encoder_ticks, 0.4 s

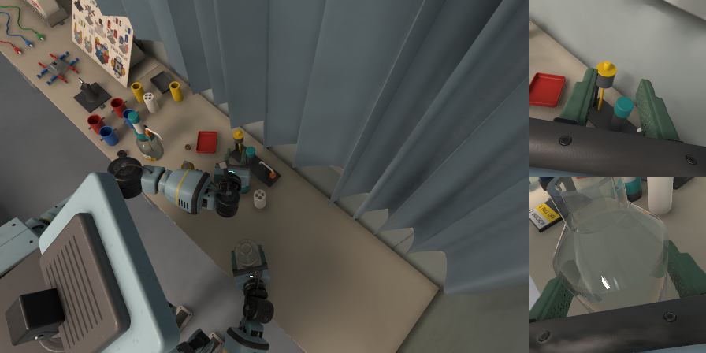R joints 0 14 -10 116 -122 47 -48, 409 -103 81, 61 72 -34, 76 -65 0, 82. L joints 80 9 -87 80 -1 -102 -84, 624 106 235, 81 52 -28, 54 -84 -3, 40. Torso joints 510. Base. Camera 219 -314 1282, 34 25 -91, 61 -79 1
2046,2211,1931,3370,664,2583,1501,82,2961,2154,1057,2954,2035,891,1091,40,510,0,0,2048

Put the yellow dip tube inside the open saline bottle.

2144,2220,1855,3293,744,2635,1440,72,2924,2058,1044,2684,1990,959,1166,40,510,0,0,2048
